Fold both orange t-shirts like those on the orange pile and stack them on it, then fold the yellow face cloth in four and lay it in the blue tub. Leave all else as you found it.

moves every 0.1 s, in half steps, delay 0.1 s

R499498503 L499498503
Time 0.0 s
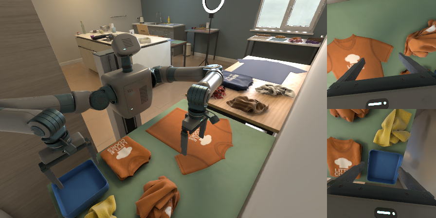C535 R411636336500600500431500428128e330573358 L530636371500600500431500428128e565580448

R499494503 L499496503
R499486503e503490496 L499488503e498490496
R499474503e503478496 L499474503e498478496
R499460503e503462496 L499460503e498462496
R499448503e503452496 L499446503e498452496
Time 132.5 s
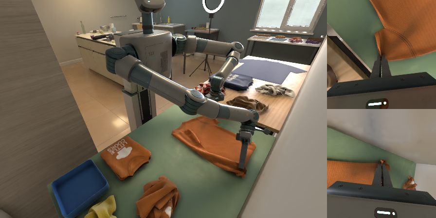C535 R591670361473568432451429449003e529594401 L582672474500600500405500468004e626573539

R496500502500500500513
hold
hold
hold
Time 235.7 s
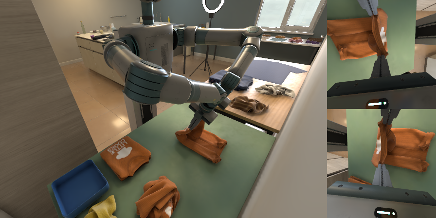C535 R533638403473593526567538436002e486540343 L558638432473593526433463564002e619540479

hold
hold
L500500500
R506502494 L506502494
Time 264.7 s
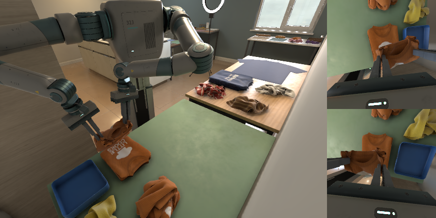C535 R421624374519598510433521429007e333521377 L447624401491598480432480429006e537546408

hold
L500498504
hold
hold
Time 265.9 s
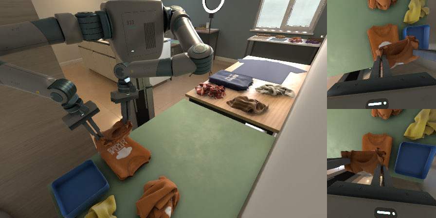C535 R421624375519598510433521429007e333521377 L447624401491598480432479429006e537547408

hold
hold
R497504506 L495504507e496518505
R491512512 L491512512e491534509
R488522516 L486522517e489558517
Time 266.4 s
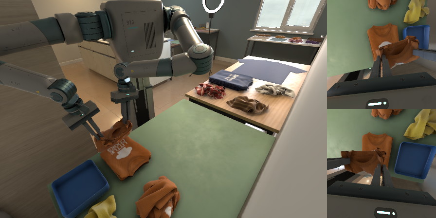C535 R421624375519598510433521429007e333521377 L447625401491598480432479429006e537547409

R486528517500502500500 L488528516e490568524
R493530513 L492530511e494570526
R499530507 L498530505e500558525
R510530497499500498500 L510528497497500499500e506540519
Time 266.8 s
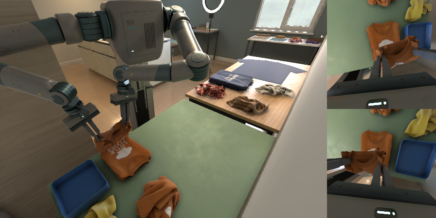C535 R419629377519598510432521429007e332522377 L445629403491598481432480429006e535556412

R520526487 L518528488e512522514
R526526481 L526528481496498497500
R527524478499500498500 L530526479
R527524478 L528524480
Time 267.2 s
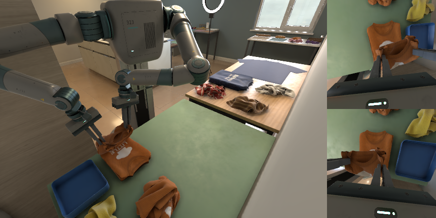C535 R422633375520597510432521429007e336524373 L447633401492598479432479429006e537562414

R525524479 L526524481
R526524481 L526524481
R527524483 L526524481
R526524481 L527524483
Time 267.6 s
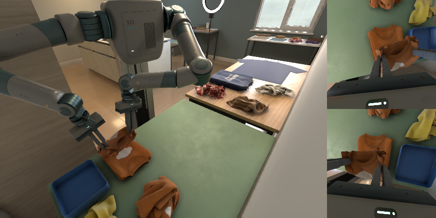C535 R426638371521597510433521429007e341525369 L451638398492597479433479429006e540563416

R527522483 L527524483
R524520485 L524522485
R519516489 L518516488
L512508493
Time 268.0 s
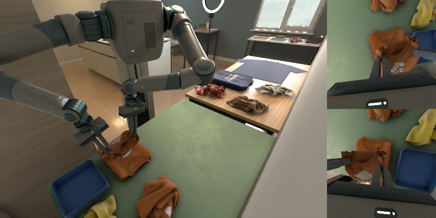C535 R430642368521597510433521429007e346528364 L455642394492597479433479429006e544564417

R505504497
hold
R501498502
hold
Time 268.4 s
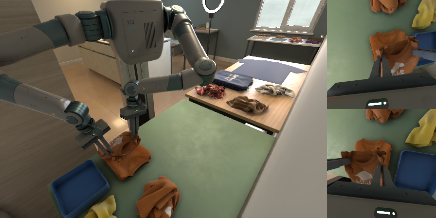C535 R431643367521597510433521429007e348528363 L456643393492597479433479429006e545564418

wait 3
L501498502
hold
hold
R506502499 L506504499e503494496
R511506494e516498487 L511508496
R517514489 L519514489501500502500
R521518484 L525518486
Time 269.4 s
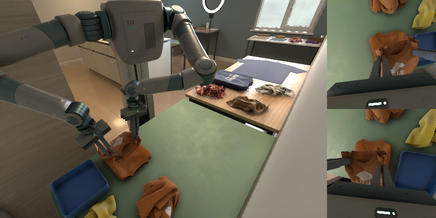C535 R432644366521597510433521429007e349529363 L457644393492597479433479429006e545564418

R523522483499500503500 L526524486
R523526483 L525526488501502502500
R521526484499500503500 L525528486501502502500
R521528484 L525528486
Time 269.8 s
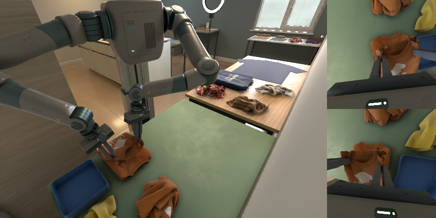C535 R435648363520598510432521429007e354530359 L461648390491597480433479429006e548564419

R521528484501500502500 L523530487504500503500
R520530487502500504500 L521532488504500503500
R518532488 L519534489505500504500
R517534489503498505500 L518534490
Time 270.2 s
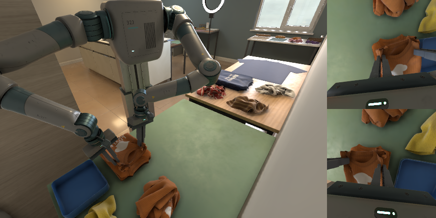C535 R439653360519598511432521430007e360533356 L464653387490598482432480429006e551566421

R516534491503498505500 L516534491503502505500e509510509
R513534495505498504500 L514534492503502505500e507508508
R511530496505498504500 L511532496505502504500
R508526498 L508526498
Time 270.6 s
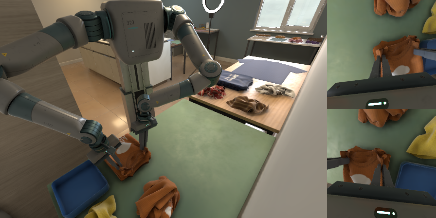C535 R441659359516598513432521429007e366536353 L467659386487598484432479429006e552568423

R506516499502500504500 L504516500502500504500
hold
hold
hold
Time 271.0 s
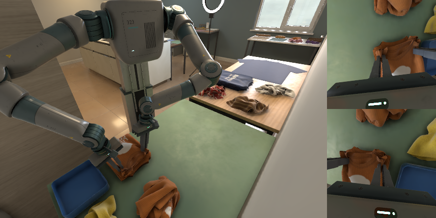C535 R442661358514598514432520430007e370537352 L467660385485598485432479429006e553569424

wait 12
L502508504
hold
hold
hold
hold
hold
hold
hold
hold
R499502503500500500509 L502508504502500499509
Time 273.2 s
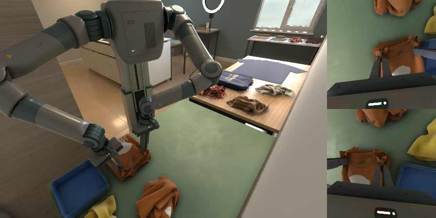C535 R442661358514598515432520430007e370537352 L467661385485598484433478429006e554569424

R496498502 L504504503
R496494500500500500519 L503496505502500499510
R494494497 L507494508
R492494493500500500529 L509494511500500500510
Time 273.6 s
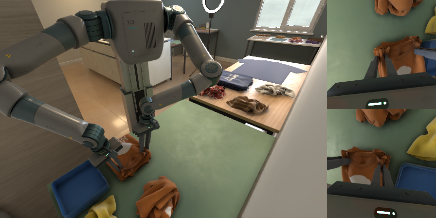C535 R441660358515598515432521430009e369537352 L468661386485598485432479429026e554569424

R488494491 L512496514
R487494489498500501508 L514494517500500500508
R487494489 L514494517
R487494489 L514494517
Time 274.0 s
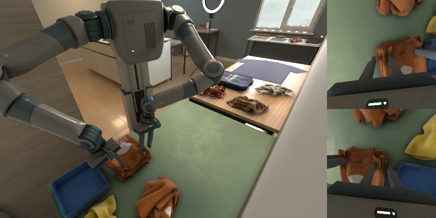C535 R440660356514598515432521429044e368536353 L470660387485598485432479429043e556569425

R488494491500500500500e497490499 L512496514
R492494493 L509494511
R496494497
L503496505
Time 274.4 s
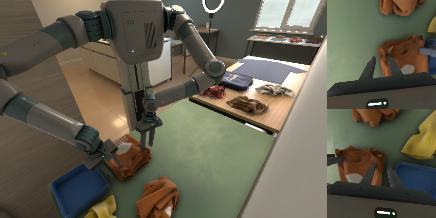C535 R438659354514598514432520429044e367535353 L471659389485598485432479429043e558569426

hold
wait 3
R497484499 L504484507
R493468495 L508468510e512480493
R490446490 L513446516499500498500e520468491
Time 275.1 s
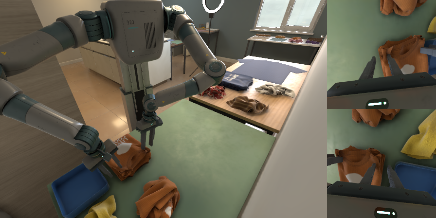C535 R438659354514598515432520429044e367534353 L472659389485598485432479429043e558568426

R489430488498498501500 L520432519e526458490
R493422483497498504500 L526422522503500496500e531452490
R500418479496500505500 L532420521504500495500e530446488
R508420473494500506500 L537420518506500494500e530444488
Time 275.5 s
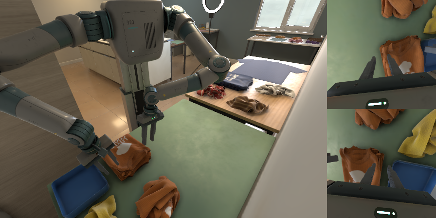C535 R436650352514598514432520429044e362529354 L474650392486598485432480429043e563563425

R515422469494500506500 L542422514506500494500e532442492
R519432471494500506500 L541434512506500494500e528448493
R520446478 L535446510
R513466486497500504500 L524466507
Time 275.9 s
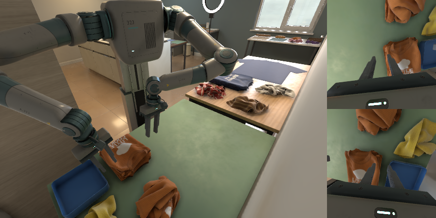C535 R438637347511599511432516428044e361523354 L480637394489599488432484429043e568554423

R508482493
L505492504502500499500
R501496502
L499498503
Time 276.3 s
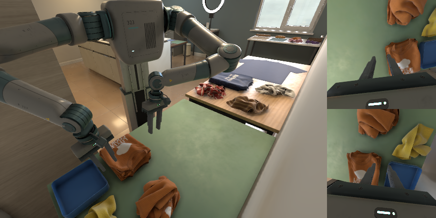C535 R439633345510599510432514428044e362522354 L483633394490599489432485429043e570551423

hold
R506498494499500498492 L506500494499500498492
R518500479 L513500479496498497500
R531502458495500496500 L527502458494498497500
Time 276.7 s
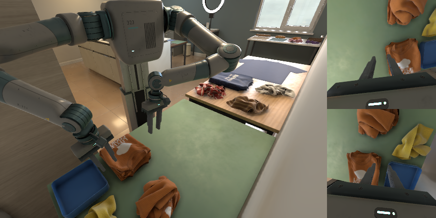C535 R439633344510599510432514428043e362522354 L483633394490599490432486428042e570550423

R547502435494502494500 L538504436491498496500
R557504421492502493500e553506475 L548504421489498497500e509484500
R564504412491502491500e561506473 L552504412488498495500e509484500
R564504410491502491500e563508474 L554504408486498496500e508482498
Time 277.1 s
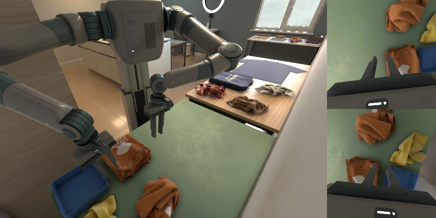C535 R445634336513599508432514428036e367523351 L488634386493599486432485428035e571549423

R565502407490502490500e564514476 L555504410485498494500
R563502408490502490500e559514479 L555504410485498494500
R563502408490502490500 L554504411485496494500
R564504410491502491500 L553504409487496493500
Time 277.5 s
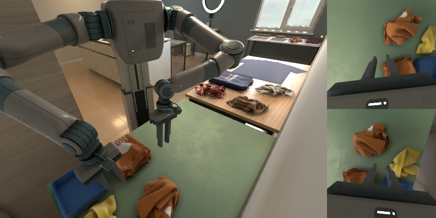C535 R456635321517598503432514428036e377524347 L497635371495598479432482429035e572546423

R566502409491502491500 L553502409488496495500
R564504410491502491500 L554502408488498495500e489494492
R563504408490502490500 L554504411486498496500e486496492
R557504416489502492500 L550504417485498494500
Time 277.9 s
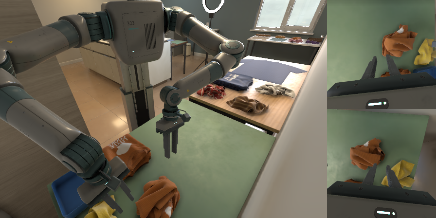C535 R466636306522598499432515428036e387527344 L505636356499596473433479429035e572546422

R550502429491502491500 L542502431488498495500
R536502450493502495500 L530500451491498496500
L519498471
hold
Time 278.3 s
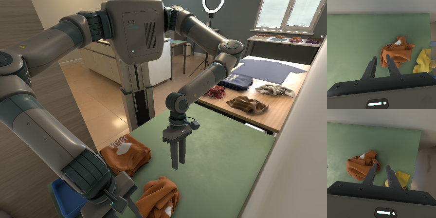C535 R474637293526596495432515428036e396531343 L512637344501595468433477429035e570546421

hold
R502496504
hold
hold
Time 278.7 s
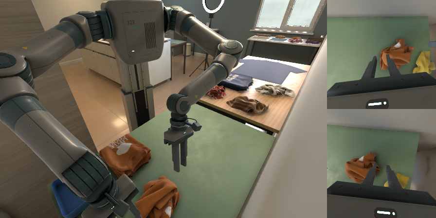C535 R475637292527596493432514428036e397532343 L513637342502594466433476429035e569546421

R501496502
Re506504499 Le499502498
Re504508498 Le501504497
Re501512497 L499496503e503508496
R500496504e499516498 Le505512497
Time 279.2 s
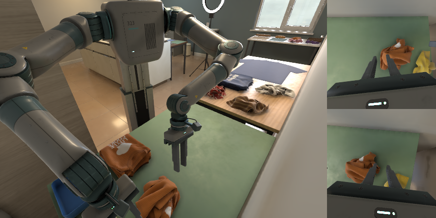C535 R475637291527596493432514428036e397532343 L513637342502594466433476429035e570546421

Re496520497 Le505516497
Re495522498 Le507518496
Re495526498 Le507520496
R499494503e493528499 L502496504e507522496
